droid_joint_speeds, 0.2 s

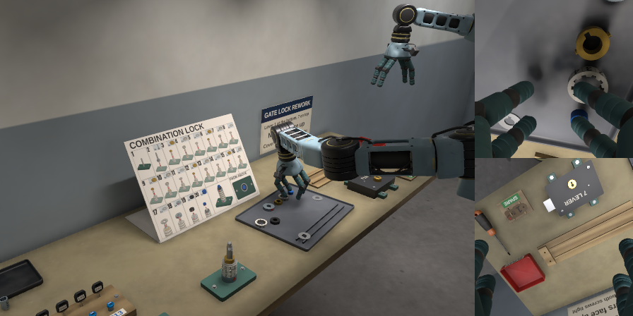R joints 146 33 -125 82 134 -98 -26, 471 -199 379, 0 0 -100, 45 90 0, 112, tips 19 -66 131, 19 66 131, -19 66 131, -19 -66 131. L joints 76 30 -82 58 -87 83 39, 574 185 34, -10 -21 -97, 97 20 -15, 34, tips 18 25 131, 19 -25 131, -19 -25 131, -19 25 131. Torso joints 657. Base. Camera -143 1153 660, 66 -64 -39, -69 -72 2

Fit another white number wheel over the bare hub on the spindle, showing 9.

[0.00, 0.00, 0.00, 0.00, 0.00, 0.00, 0.00, 0.00, 0.000, 0.000, 0.000, 0.000, 0.000, 0.000, 0.000, 0.000, 0.000, 0.000, 0.000, 0.000, 0.22, -0.20, -0.25, -0.06, -0.43, 0.03, 0.28, 0.70, 0.000, 0.000, 0.000, 0.000, 0.000, 0.000, 0.000, 0.000, 0.000, 0.000, 0.000, 0.000, 0.000, 0.000, 0.000, 0.00]
